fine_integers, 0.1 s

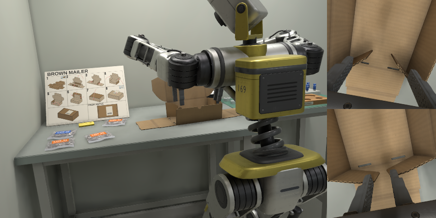R 515 -102 85, 0 21 -98, 100 2 0, 29. L 511 102 98, 0 -1 -100, -100 -1 0, 92. Base. Camera -792 493 386, 95 -23 -23, -25 -97 -7
51473,-10230,8516,-20955,-21290,-2245,2918,51125,10175,9776,22323,-22043,95,9164,0,0,0

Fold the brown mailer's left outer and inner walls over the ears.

51389,-10169,7900,-20925,-21284,-2148,3010,51142,13834,11574,22169,-21700,506,5164,-16,3,2
